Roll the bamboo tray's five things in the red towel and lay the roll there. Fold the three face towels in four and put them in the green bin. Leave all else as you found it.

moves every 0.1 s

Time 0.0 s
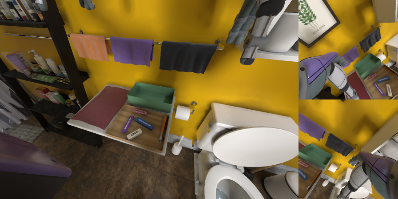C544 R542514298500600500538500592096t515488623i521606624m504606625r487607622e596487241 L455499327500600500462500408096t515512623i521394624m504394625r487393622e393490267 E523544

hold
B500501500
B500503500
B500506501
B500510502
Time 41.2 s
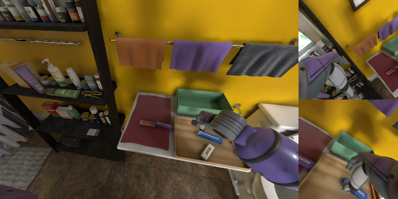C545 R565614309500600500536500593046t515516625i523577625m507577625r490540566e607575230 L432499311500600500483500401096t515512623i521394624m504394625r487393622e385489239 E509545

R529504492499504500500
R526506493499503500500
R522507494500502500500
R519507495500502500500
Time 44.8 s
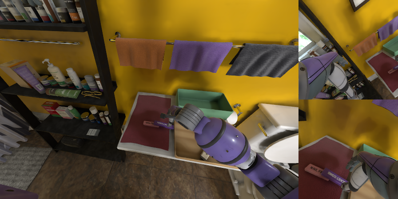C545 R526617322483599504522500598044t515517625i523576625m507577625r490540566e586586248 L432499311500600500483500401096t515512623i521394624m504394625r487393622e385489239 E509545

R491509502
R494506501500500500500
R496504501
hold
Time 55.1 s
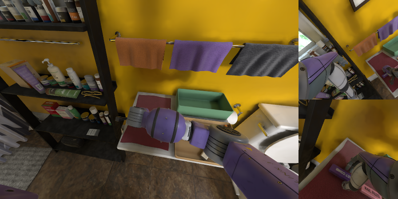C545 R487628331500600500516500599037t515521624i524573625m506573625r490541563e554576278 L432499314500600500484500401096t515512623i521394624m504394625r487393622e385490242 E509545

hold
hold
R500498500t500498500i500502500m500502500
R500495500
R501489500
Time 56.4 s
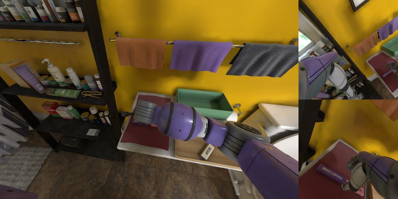C545 R498615324500600501520499598042t515519624i524575625m506575625r490541566e565572274 L432499311500600500483500401096t515512623i521394624m504394625r487393622e385489239 E509545

R502499499
hold
hold
R504501499
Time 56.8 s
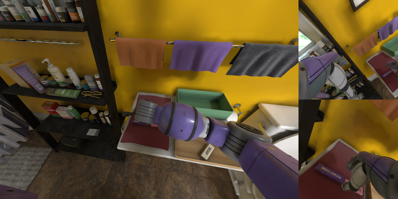C545 R498616328500600500519500598042t515519624i524575625m506575625r490541566e565572278 L432499314500600500484500401096t515512623i521394624m504394625r487393622e385490242 E509545

R510500498499501500500
R519500496500502500500
R527499494500502500500e524497492
R537499492500503500500e533495489
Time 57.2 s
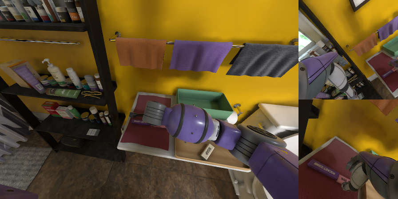C545 R507615326500600500522500598042t515519624i524575625m506575625r490541566e571572276 L432499314500600500484500401096t515512623i521394624m504394625r487393622e385490242 E509545

R544498491500504500500
R547499489500504500500
R548499489500503500500
R546499490499503499500e537490477
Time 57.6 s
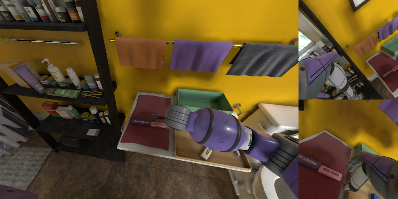C545 R524615322499600501526499597042t515519624i524575625m506575625r490541566e588571267 L432499314500600500484500401096t515512623i521394624m504394625r487393622e385490242 E509545

R547499490499504499500e535488476
R548498490500504500500e535487472
R547499489500504500500e533487470
R547499489500504500500e531485469
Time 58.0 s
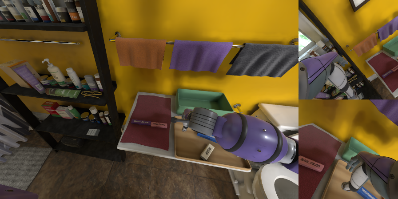C545 R547614317500600501532499595042t515519624i524575625m506575625r490541566e602565256 L432499314500600500484500401096t515512623i521394624m504394625r487393622e385490242 E509545

R547499489499504500500
R545500490499503500500
R543501491500503500500
R538504492500503500500
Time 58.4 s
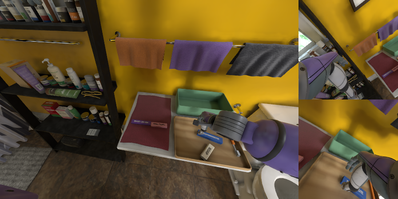C545 R563614313500600500536500593042t515519624i524575625m506575625r490541566e613559242 L432499314500600500484500401096t515512623i521394624m504394625r487393622e385490242 E509545

R534507492500503500500
R529510493500503500500
R524512494500503500500
R518513496
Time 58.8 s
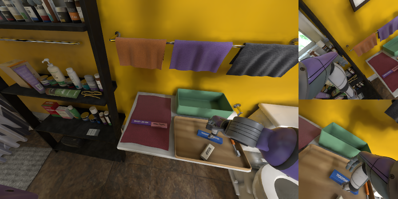C545 R577619310500600500541500591042t515519624i524575625m506575625r490541566e618555233 L432499314500600500484500401096t515512623i521394624m504394625r487393622e385490242 E509545

R514513497
R509513498500501499500e501499497
R505513498
R501512500
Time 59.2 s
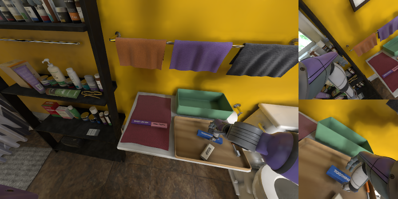C545 R581624304500600500542500591042t515519624i524575625m506575625r490541566e618554226 L432499311500600500483500401096t515512623i521394624m504394625r487393622e385489239 E509545

R500510500
R499507500
R500504500
R500502500
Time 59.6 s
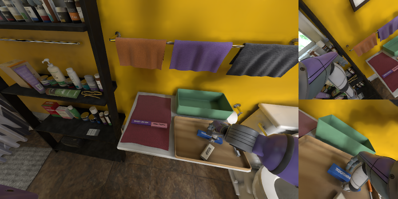C545 R580627309500600500542500591042t515519624i524575625m506575625r490541566e617557231 L432499314500600500484500401096t515512623i521394624m504394625r487393622e385490242 E509545

hold
hold
Rt500503500i500498500m500497500
Rt500505500i500496500m500495500
Rt500505500m500495500
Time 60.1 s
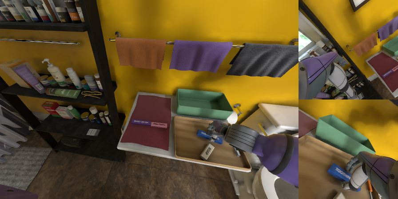C545 R580627309500600500541500591035t515522624i524572625m506571625r490541566e617557231 L432499314500600500484500401096t515512623i521394624m504394625r487393622e385490242 E509545

Rt500504500i500496500m500495500
Rt500504500i500496500m500495500
Rt500504500i500496500m500495500
Rt500504500i500496500m500495500
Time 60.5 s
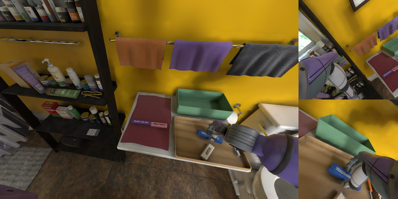C545 R580627309500600500541500591027t515525625i524568625m506566626r490541566e617557231 L432499314500600500484500401096t515512623i521394624m504394625r487393622e385490242 E509545

Rt500499500i500496500m500499500
Ri500496501
Rt500503499i500501500m500498499
Rt501509499i499500500m500496499
Rt501513497i499498498m500494498r500500497
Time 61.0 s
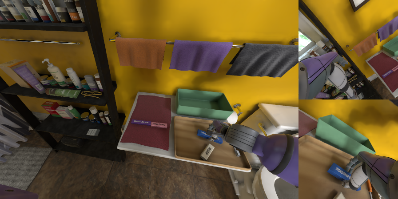C545 R580627309500600500541500591026t515526624i524566626m507565626r490541566e617557231 L432499314500600500484500401096t515512623i521394624m504394625r487393622e385490242 E509545

Rt501513497i499495498m499493498
Rr500500497
Ri500494499m499492497r500500497
hold
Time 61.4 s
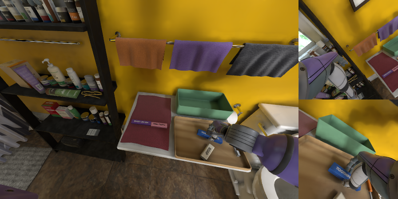C545 R580627309500600500541500591024t515527624i523566625m506565626r490541562e617557231 L432499314500600500484500401096t515512623i521394624m504394625r487393622e385490242 E509545

Rr500500497
hold
R500498500r500501497
R500495500
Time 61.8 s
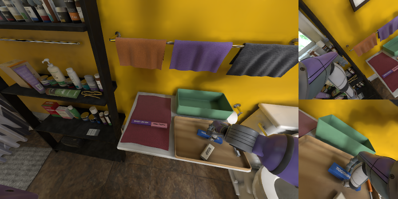C545 R580627309500600500541500591024t515527624i524566625m506565625r490541559e617557231 L432499314500600500484500401096t515512623i521394624m504394625r487393622e385490242 E509545

R500491500
R498488501t500512497m500493498r500501498
R494485503500499501500
R488484505499498501500
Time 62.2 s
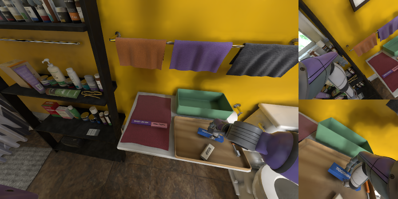C545 R580623309500600500541500591024t515527624i524566625m506565626r490542556e618555231 L432499314500600500484500401096t515512623i521394624m504394625r487393622e385490242 E509545

R479486509498497501500
R471489512497496501500
R465493515497496501500e486509531
R459494518497495501500e482510536
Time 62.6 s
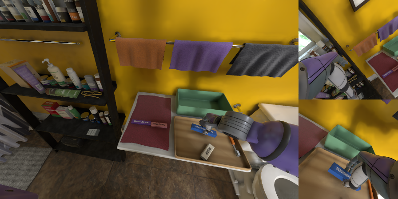C545 R570618313499600497537503593024t515527624i524566625m506565626r490542556e614558240 L432499314500600500484500401096t515512623i521394624m504394625r487393622e385490242 E509545

R456495519496494501500e478511538
R457495518496495501500e476510535
R457495518496495501500e474509535
R457495518497495501500e472507534
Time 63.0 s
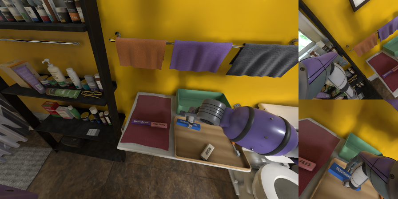C545 R551615317497600491529510595024t515527624i524566625m506565626r490542556e605562251 L432499311500600500483500401096t515512623i521394624m504394625r487393622e385489239 E509545

R459497517497495501500e471506531
R461498517496495501500e471504528
R463501515496495501500e470504526
R464503514496496501500e471503523
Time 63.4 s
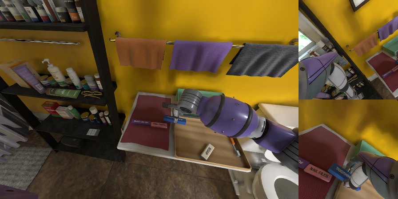C545 R533615328497599485521516596024t515527624i524566625m506565626r490542556e592564268 L432499314500600500484500401096t515512623i521394624m504394625r487393622e385490242 E509545

R466504514497497501500
R468504513497497501500
R469506512497497501500
R472507511497497501500
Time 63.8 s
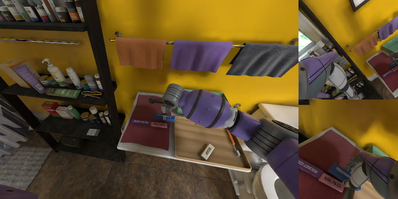C545 R519617334497598479517521596024t515527624i524566625m506565626r490542556e579565276 L432499314500600500484500401096t515512623i521394624m504394625r487393622e385490242 E509545

R478509509498497501500
R484510507498498501500
R491511503
R496510501
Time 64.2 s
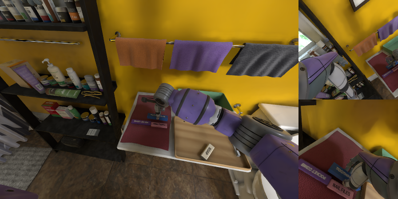C545 R512621337496597476514525596024t515527624i524566625m506565626r490542556e571567279 L432499314500600500484500401096t515512623i521394624m504394625r487393622e385490242 E509545

R499508500
R499505500
hold
hold
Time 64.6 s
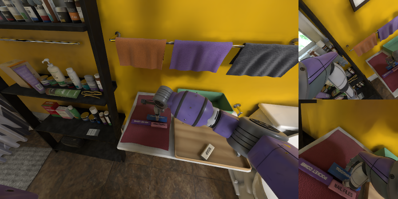C545 R511623337496597476514524596024t515527624i524566625m506565626r490542556e571568279 L432499314500600500484500401096t515512623i521394624m504394625r487393622e385490242 E509545

hold
R501501500
hold
R500503499500499500500
R500504499
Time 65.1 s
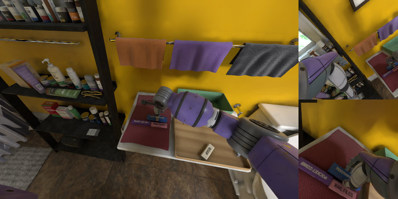C545 R511624336496597476513524596024t515527624i524566625m506565626r490542556e571568278 L432499314500600500484500401096t515512623i521394624m504394625r487393622e385490242 E509545

R500505499
R500505499
R499504499
Re500498501
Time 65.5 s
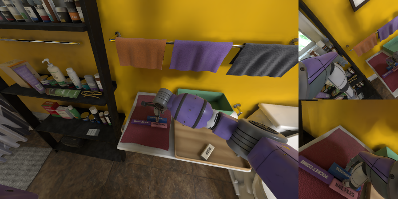C545 R511626336496597476513524596024t515527624i524566625m506565626r490542556e571569278 L432499314500600500484500401096t515512623i521394624m504394625r487393622e385490242 E509545

R500501500
hold
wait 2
Rt500506499i499498500m500496499
Rt499500500i500499500m500499500
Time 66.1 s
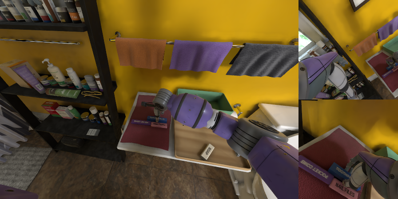C545 R511626336496597476513524596024t515527624i524566625m506565626r490542556e571569278 L432499314500600500484500401096t515512623i521394624m504394625r487393622e385490242 E509545

Rt500499500i500501500m500501500
Rt500499500i500502500m500502500
Rt500499500i500503500m500503500
Rt500498500i500503500m500503500
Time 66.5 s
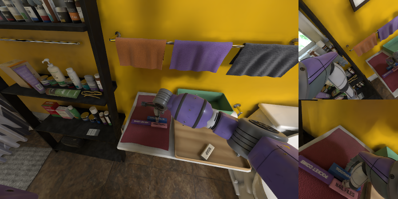C545 R511626336496597476513524596028t515525625i524568626m506568626r490542556e571569278 L432499314500600500484500401096t515512623i521394624m504394625r487393622e385490242 E509545

Rt500496500i500504500m500506500r500499504
Rm500504499r500499505
Rr500499505
Rr500499506
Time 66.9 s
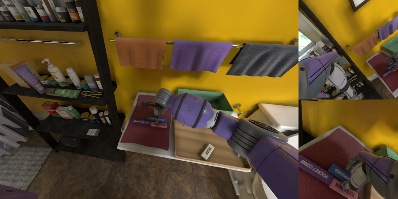C545 R511626336496597476513524596036t515521625i524572626m506572625r490541560e571569278 L432499314500600500484500401096t515512623i521394624m504394625r487393622e385490242 E509545

Rr500499505
hold
Rr500500502
hold
hold
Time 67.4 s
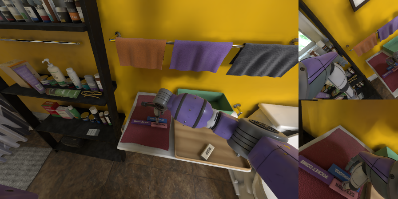C545 R511626336496597476513524596037t515521625i524572626m506573625r490540566e571569278 L432499314500600500484500401096t515512623i521394624m504394625r487393622e385490242 E509545

R500497500t500497500i500503500m500503500
R500493500501500500500
R503486499502499499500
R507481496503497499500
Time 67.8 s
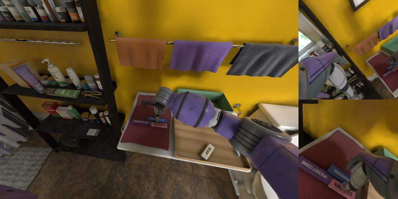C545 R512622336497598478512522597042t514518625i524575626m506575625r490540566e572568278 L432499314500600500484500401096t515512623i521394624m504394625r487393622e385490242 E509545

R514480492505495500500
R519482488506493500500
R517486489505493499500
R512491492503495499500
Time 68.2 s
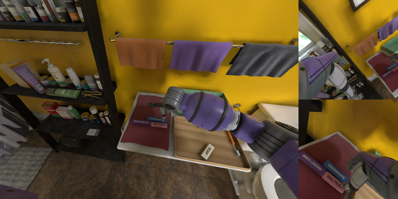C545 R519615328499599485505515599042t514518625i524575626m506575625r490540566e583565270 L432499311500600500483500401096t515512623i521394624m504394625r487393622e385489239 E509545

R506496496
hold
hold
hold
R503500497500498500500
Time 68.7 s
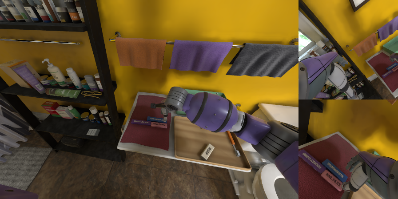C545 R520615331500599486502514599042t514518625i524575626m506575625r490540566e584565273 L432499314500600500484500401096t515512623i521394624m504394625r487393622e385490242 E509545

R507500493501496500500e512496494
R515500487502494500500
R522500482502491501500
R528500477502488501500
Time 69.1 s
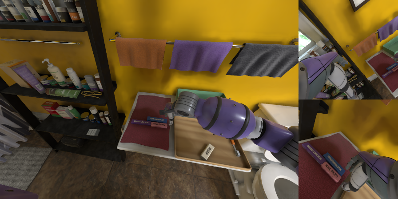C545 R526615326501599488493512599042t514518625i524575626m506575625r490540566e592564268 L432499314500600500484500401096t515512623i521394624m504394625r487393622e385490242 E509545

R532500472503486500500
R535500469503484500500
R536500469502484501500
R536500469502484502500e536478454
